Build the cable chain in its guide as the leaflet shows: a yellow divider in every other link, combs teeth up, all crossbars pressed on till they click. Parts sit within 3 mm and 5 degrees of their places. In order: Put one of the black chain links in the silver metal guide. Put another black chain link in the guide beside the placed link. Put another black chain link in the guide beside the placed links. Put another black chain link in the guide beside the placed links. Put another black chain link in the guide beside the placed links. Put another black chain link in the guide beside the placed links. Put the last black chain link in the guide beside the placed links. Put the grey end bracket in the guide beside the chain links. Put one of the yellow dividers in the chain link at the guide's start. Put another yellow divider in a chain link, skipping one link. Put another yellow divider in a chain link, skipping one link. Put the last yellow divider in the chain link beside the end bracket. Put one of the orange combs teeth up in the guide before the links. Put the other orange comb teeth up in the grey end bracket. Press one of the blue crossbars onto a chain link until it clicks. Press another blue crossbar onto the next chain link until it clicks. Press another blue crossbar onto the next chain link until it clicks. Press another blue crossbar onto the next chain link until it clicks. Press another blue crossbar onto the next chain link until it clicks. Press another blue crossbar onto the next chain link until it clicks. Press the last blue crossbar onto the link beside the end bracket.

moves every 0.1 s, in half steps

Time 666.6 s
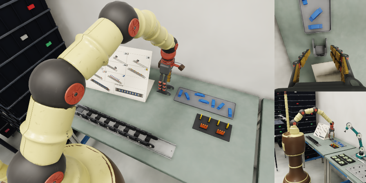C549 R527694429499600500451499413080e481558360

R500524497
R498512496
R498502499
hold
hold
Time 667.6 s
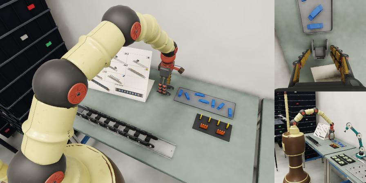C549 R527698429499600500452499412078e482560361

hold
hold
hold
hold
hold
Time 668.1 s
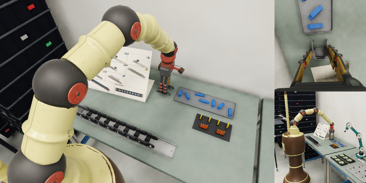C549 R527698429499600500452499412057e482560361

hold
hold
hold
hold
R498498496
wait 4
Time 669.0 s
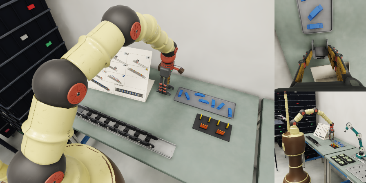C549 R526698429499600500452499412057e482560361

R500470497
R497442490500502500500
R493424465500514500500
R484432431500528500500
R482448420500546500500
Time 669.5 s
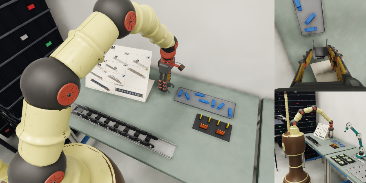C549 R525686422499600501443500418057e479548354

R483466423497560500500
R486482432497566500500
R488488439497568500500
R487490440497570500500
R484490441500570500500
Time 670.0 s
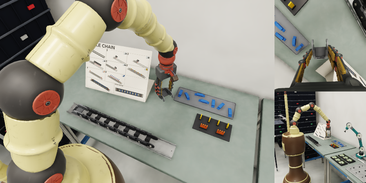C549 R522680404500600500407500463057e476537344

R484490441500568500500
R487488440500568500500
R487492440497568500500
R487494440498568499500
R487492440500568500500
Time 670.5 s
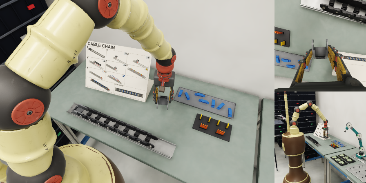C549 R519679389500600500403500524057e473531335

R485492439500568500500
R487492440500568500500
R487494440500568500500
R487494440500568500500
R484494441497568500500
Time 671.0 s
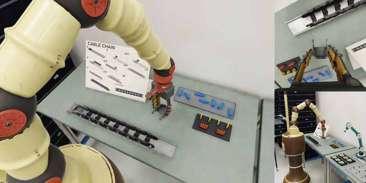C549 R515678374501600501436500577057e470526326

R486494442498568499500
R486496442500568500500
R485496439500568500500
R485498439500568500500
R486498438500568500500
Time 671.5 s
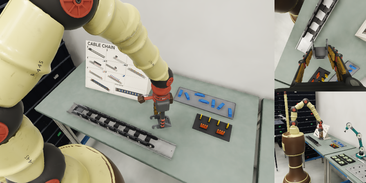C549 R512678358501600500493500600057e468522318

R485502437500568500500
R484506431500562500500
R484514431498552499500
R486524445498534499500
R491532466498518499500
